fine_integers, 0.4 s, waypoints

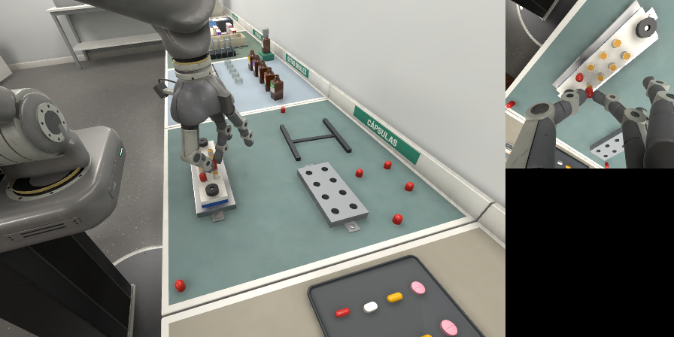R 377 -52 92, 0 0 -100, 74 68 0, 8, tips 0 -17 176, 30 95 176, 0 14 178, -30 96 176. Base. Camera 361 -472 407, 18 74 -65, 96 -28 -6
37651,-5151,9156,-12644,-28742,-32,776,0,-1703,17557,3034,9489,17642,0,1403,17782,-3034,9551,17635,0,0,0

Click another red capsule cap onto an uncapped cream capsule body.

37846,-5287,8302,-12658,-28736,-3,0,0,-782,17267,3034,9481,17648,0,16,17247,-3034,9512,17653,0,-1,-2
